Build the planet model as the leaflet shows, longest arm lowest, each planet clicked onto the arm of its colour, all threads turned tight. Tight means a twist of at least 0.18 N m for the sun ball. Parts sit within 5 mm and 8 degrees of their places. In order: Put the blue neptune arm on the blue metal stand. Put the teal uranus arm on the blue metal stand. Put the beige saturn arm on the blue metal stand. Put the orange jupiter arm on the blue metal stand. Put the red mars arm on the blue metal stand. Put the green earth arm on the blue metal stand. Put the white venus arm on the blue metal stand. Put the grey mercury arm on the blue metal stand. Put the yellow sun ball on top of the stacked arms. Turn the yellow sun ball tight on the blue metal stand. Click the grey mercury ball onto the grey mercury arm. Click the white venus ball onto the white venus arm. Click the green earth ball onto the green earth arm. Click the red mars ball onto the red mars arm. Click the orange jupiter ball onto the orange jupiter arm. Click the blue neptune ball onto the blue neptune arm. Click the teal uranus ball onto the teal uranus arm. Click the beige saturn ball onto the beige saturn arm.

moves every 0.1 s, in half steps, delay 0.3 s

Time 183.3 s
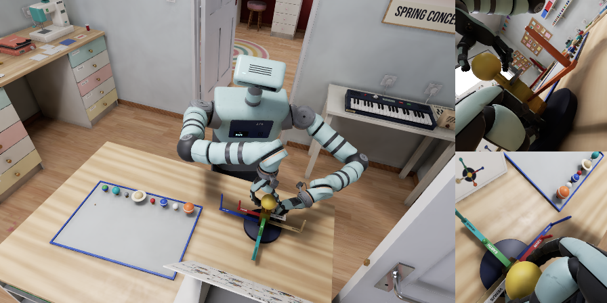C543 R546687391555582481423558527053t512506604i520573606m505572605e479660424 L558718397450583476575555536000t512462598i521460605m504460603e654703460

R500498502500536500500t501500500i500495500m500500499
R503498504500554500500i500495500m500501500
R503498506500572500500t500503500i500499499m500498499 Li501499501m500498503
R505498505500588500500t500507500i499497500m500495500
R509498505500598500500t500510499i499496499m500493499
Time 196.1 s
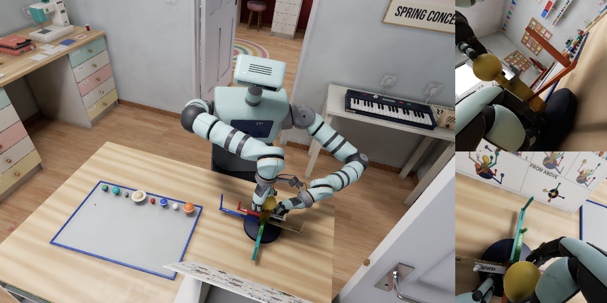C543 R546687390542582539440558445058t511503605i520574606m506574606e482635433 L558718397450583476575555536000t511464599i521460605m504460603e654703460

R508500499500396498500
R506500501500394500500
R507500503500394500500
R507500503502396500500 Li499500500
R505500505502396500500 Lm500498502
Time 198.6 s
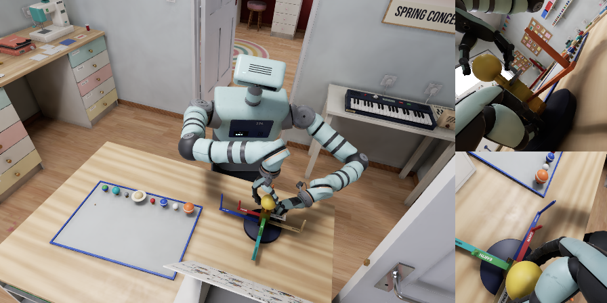C543 R546687391548581468432558545058t513504605i520575606m506574606e480659424 L558718397450583476575555536000t511459600i519461604m502460603e654703460

R498498498500494500500 Lt500504501i501499500m502500501
Lm501500501
hold
Rt500502500i500499500m500497500 Lt500496499i499503499m500503500
R498498500500502498500t500504500i500497500m500495500 Lt501489496i498506498m500506498
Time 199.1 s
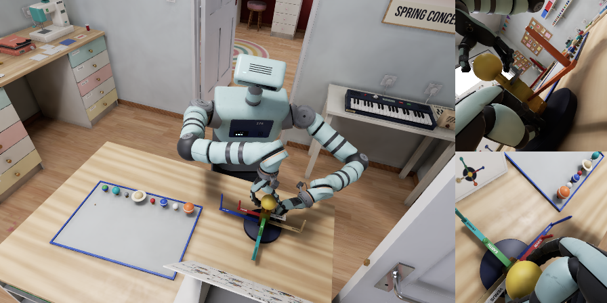C543 R546687391554582481423558527058t513504605i520575606m506574606e479659424 L559719397450583476575555536000t512461601i520459605m504459604e654703460

R498500500500504500500 Lt502487495i498507497m500507497
R498500500500506500500t500504500i500496500m500495500
R498498502500510500500t500504500i500496500m500495500 Lt502488495
R498498502500522500500i500496500m500494500
R498498502500534500500t500499500i500496500m500499500 Lt502489496i496507497m500507497
R501498504500552500500i500495500
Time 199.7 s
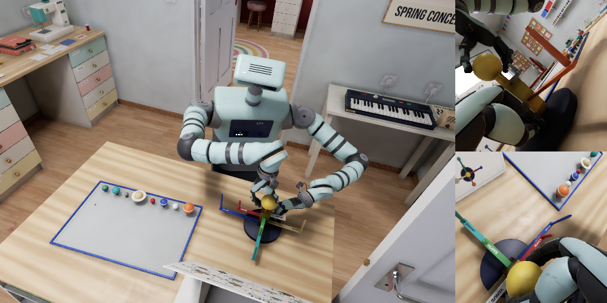C543 R546688391554582479424558529050t513508605i520572606m505569606e479659424 L558719397450583476575555536000t513458601i521460605m504459603e654703460

R503498506500570500500i500495500m500500499
R505498505500588498500t500501500i500499500m500497499 Lt501497499i499504499m502503500
R507498503500598498500t500506500i499498500m500495499 Lt500505501i501500500m503500502
R509498503502602500500t501510499i499495499m499493499
R510498500502602500500t501511499i499494499m499492499 Lt500501500i499501500m501501501
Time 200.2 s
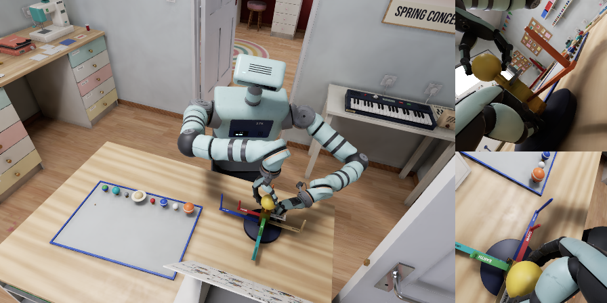C543 R546688391541582459442558557047t513508605i521567606m506569606e480654425 L558719397450583476575555536000t512457601i519460605m502460603e654703460

R510498498500602500500t500509499 Lt500493497i498505498m500505499
R508498497500602500500i499493499 Lt501488494i497508496m499507497
R507498495500602498500 Lt501488495i496508496
R507498491498602498500t498508499
R506498489498602500500e526510500
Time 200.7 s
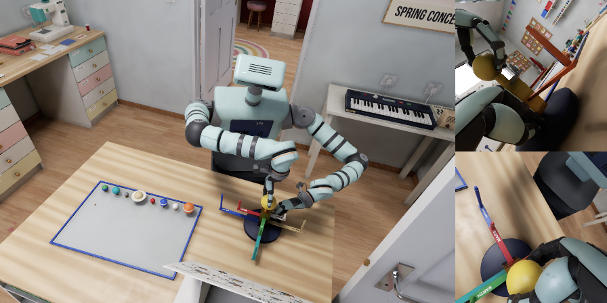C543 R546688391490582443514558580044t514511605i521567605m505568606e486645428 L558718396450583476575555536000t513459602i521459605m505459603e654703460

R504498487500604500500e521520494 Li498508497m502506498
R502498486500604500500e516522497
R498498488498602500500e509518494
R496498490498602500500e502512498 Lt501498499i499505498m500503500
R494496491500602500500t500509499m501496499e500506500 Lt499506502i500501500m500500502
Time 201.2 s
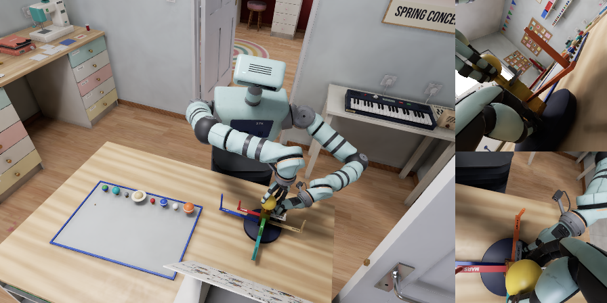C543 R547688391447582477575558533044t514511605i522567605m505567606e494645430 L558718397450583476575555536000t512455601i519459605m503460603e654703460

R492496491500602500500e496504499 Lt498506501i501500500
R492498491498602500500e489500498
R491498493498604500500e480494501
R489498496500602500500t503510499e482492499 Lm500499502
R491496495500590500500
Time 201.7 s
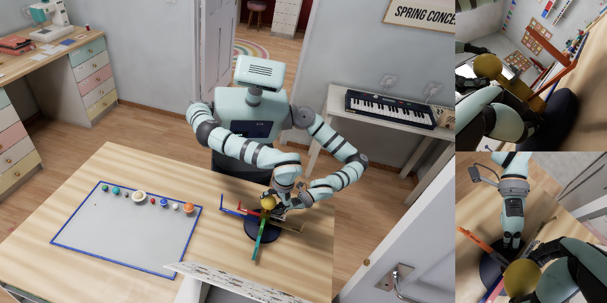C543 R547688390451581532569559457043t511510604i521567605m506566605e494647429 L558718397450583476575555536000t513457601i521459605m504460603e654703460

R491498497500576500500 Lt497505501i500499500
R494498499500556500500 Li501499500
R496496499500536500500t505511499i498496499m499497499e493504497 Lt497505500
R498498498500518500500
R498498498t507511500 Lm499498502
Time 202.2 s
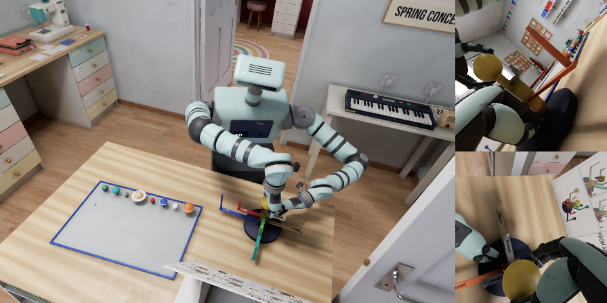C543 R546688390493581558510558419044t510509604i521566605m506565605e488643429 L558718397450583476575555536000t513458601i521459605m504460603e654703460

hold
hold
R500498498500508500500t506514499i499494500m500497499
R500498498500518500500t506520497i499492499m500494498
R498498500500532500500i499491499
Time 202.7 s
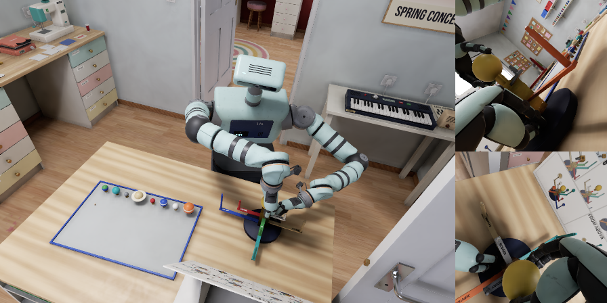C543 R546688390503582558496558418044t511509604i520566605m505565605e486643429 L558718397450583476575555536000t513459599i522459605m504460603e654703460

R498498500502546502500t506522497i499490499m500492499 Lm500498503
R496498499502558502500
R496498499500568500500t507521497e489492504
R496498501500574500500t509521497
R496498501502574500500
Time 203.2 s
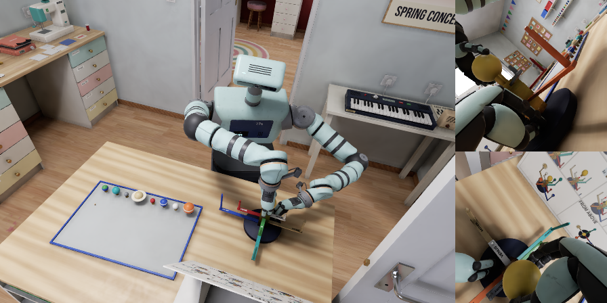C543 R546688390517581556477558422043t510509604i520565605m505564605e484641430 L558719397450583476575555536000t513459599i522459605m504460603e654703460

R496498503502574500500
R496498503502572500500t511522497m500492498
R498498500502564500500
R500498500502552500500t512522496
R500498498502532500500
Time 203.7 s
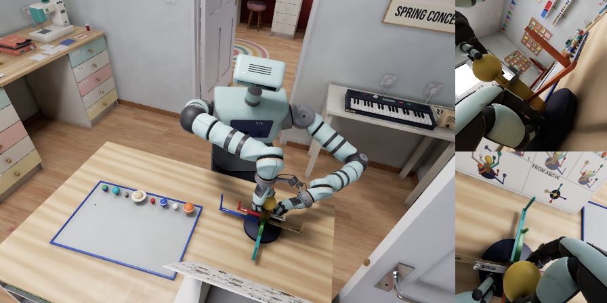C543 R546688391548582533433558453043t508509604i520565605m505564605e481635433 L558718397450583476575555536000t513459599i522459605m504460603e654703460

Rt514521496i498489498
hold
hold
R499498496500498500500t508511499i500495499m500495499
R499498496500496500500t499500500i501500500m500500501 Li499500500
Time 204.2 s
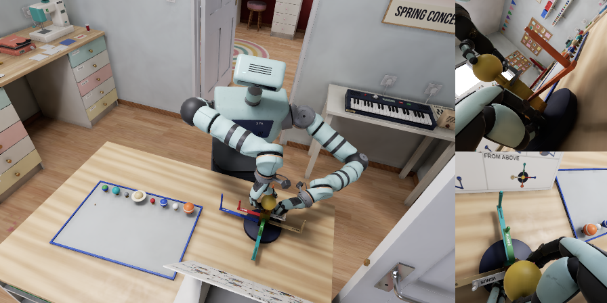C543 R546688391557582513421558482043t508510604i520565605m505565605e482631436 L558718397450583475575555536000t513459599i522458605m504460603e654703460

R499498494502490500500t500499500i500501500m500501500
R499498494502478500500t500499500i500502500m500502500
R501500496502454498500t501499500i500503500m500502499 Lt497504502i500501500
R501500494502430498500t501498500i500503500m500503500
R501498494500412500500t502496500i500505500m500505500
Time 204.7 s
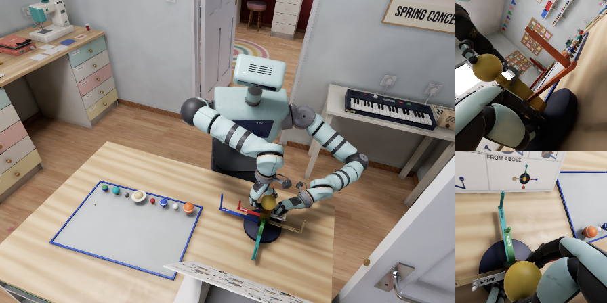C543 R546688391555582515421557478046t507508604i520566605m505566606e482631436 L558718397450583476575555536000t513459599i522458605m504460603e654703460

R503498493500406500500t504498500
R503500495500420500500
R504500497500442498500t503501500
R500498500500468498500
Rt501501500
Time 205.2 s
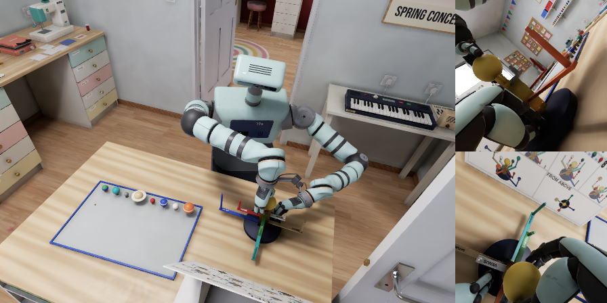C543 R546687390534582547452558434054t509505604i520571605m505571605e482639431 L558718397450583476575555536000t513459600i522459605m504460603e654703460

hold
hold
Rt501506500i500495500m500495500 Lt497504501
R500500498500502500500
R500500498500504500500t501506500m500495500
R500498498500508500500t501500500i500495500m500495500
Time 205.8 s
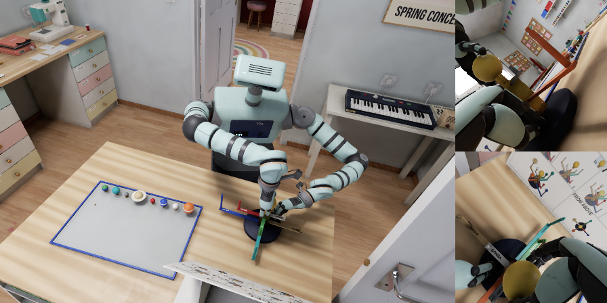C543 R546688390520582554472558423054t512506604i520572605m505572605e483642429 L558718397450583476575555536000t513459600i522459605m504460603e654703460

R500498498500516500500i500495500m500495500
R498500498500526500500i500495500m500495500
R496500501500540500500t501507500i500499500m500498499
R494498503500552500500t502519499i499495499m500494498
R494498503500556500500t503529495i499491498m500489496
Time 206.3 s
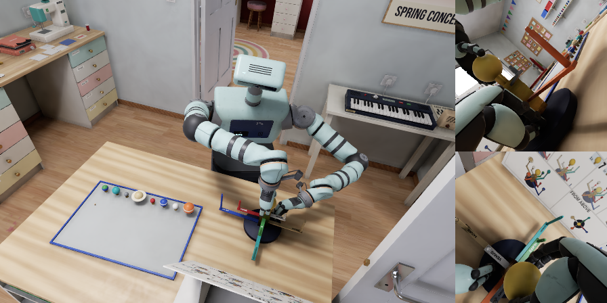C543 R546688390524582553467558425047t512507604i520566605m505566606e484642430 L558718397450583476575555536000t513460600i522459605m504460603e654703460

R492498503502554500500t503530494i499488497m500486496
R492498503502548500500t505530494i499487498m500485496
R492498501500540500500m499484496 Li499501500
R494498501500524500500t508529494
Ri497488497
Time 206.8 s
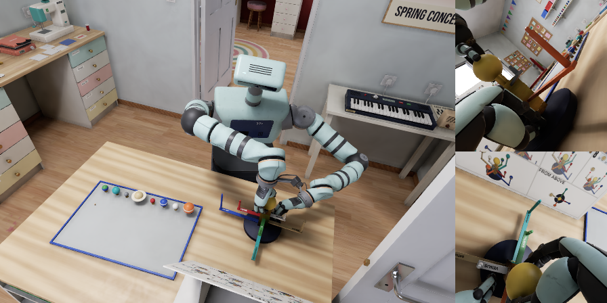C543 R546688390545581537437558448042t509510604i521564605m506566605e482637432 L558718397450583476575556536000t513460600i522459605m504460603e654703460

hold
Rt510530493
Rt508523496i498491498m499488497 Lt497504501
R496498503t502508500i500497500m500496500
R495498505502500500500t499499500i501500500m500501500
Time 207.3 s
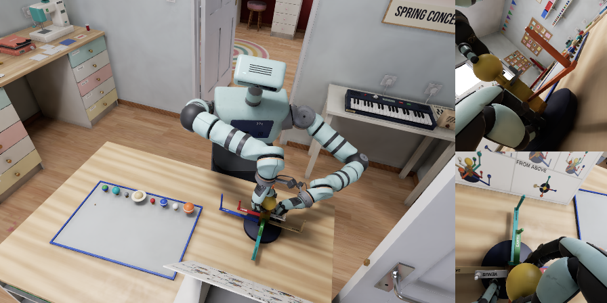C543 R546688390551582527429558461042t508509604i521562605m506565605e481635433 L558718397450583476575555536000t513460600i522459605m504460603e654703460

R495498505502496500500t499499500i500501500m500501500
R496498503502492500500t499499500i499502500m500502500
R498500500500482500500t499498500i499502500m500502500 Lt497504501
R500500498500468500500t500496500i499507500m500505500
R501500496500450500500t502494500i499511500m500507500 Lm499497503
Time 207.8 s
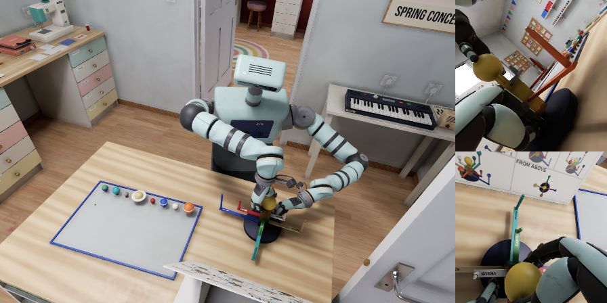C543 R546688390551581528429558460046t509507604i522564606m506567605e481634433 L558718397450583476575555536000t513460600i521459605m504460603e654703460

R503498495500434500500t503497500i499508500 Li501500500
R503498495500420500500t503500500m499503500
R505500495500410500500t503502500i500500499
R506500497500406500500i500499500
R506500499500404500500 Li499500500
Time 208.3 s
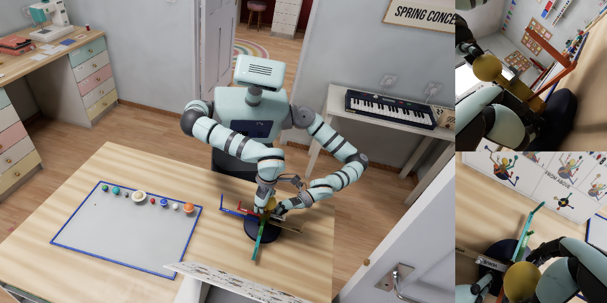C543 R546688390536582545449558436059t510502604i520575606m506573606e482639431 L558718397450583476575555536000t512460600i522459605m503460603e654703460

R506500499500404500500
R506500501502408500500t500501500
R507500503502418500500
R505498503500430500500
R500498502500448500500
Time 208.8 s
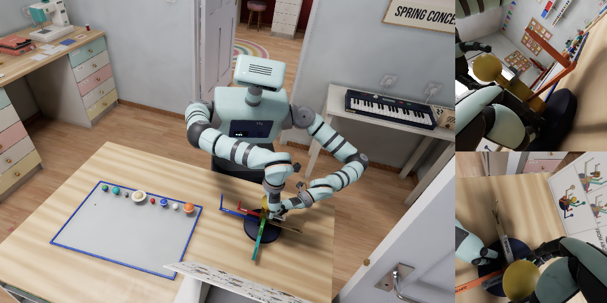C543 R546688390487582556518558420058t513504604i520574606m505574606e488648427 L558718397450583476575555536000t512461600i522459605m503460603e654703460

R500500502500466500500
R498500500500484500500
hold
hold
Rt500503500i500499500m500497500
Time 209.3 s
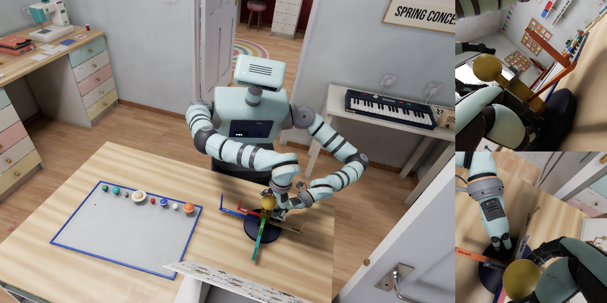C543 R547688390458581540559558444057t513504604i520574606m505574606e493653426 L558718397450583476575555536000t512461600i522459605m503460603e654703460

R498498500500502500500t500505500i500497500m500495500
R498498500500504500500t500505500i500496500
R498500498500508498500t500505500m500495500
R496500499500516498500t500505500i500496500m500495500
R496498499500524500500t500499500i500496500m500495500
R496498499500536500500t500499500i500496500m500494500
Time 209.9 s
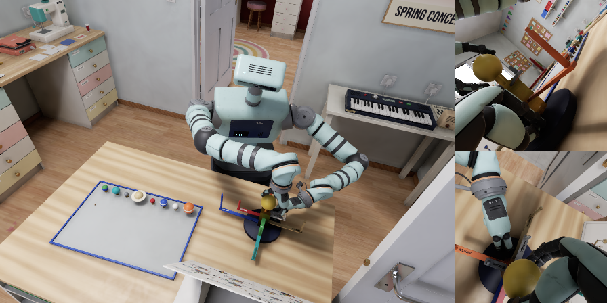C543 R547688390457581540559558444051t513508604i520572606m505570606e493653426 L558718397450583476575555536000t512461600i522459605m503460603e654703460

R495500497500546500500i500495500m500499500
R493498497500550500500i500495500
R492498499500548500500t501501500i500500499m500499499
R494498499500536500500t501506500i500499499m500496499 Li499501500
R496498499500524500500t502511499i499496499m500493498
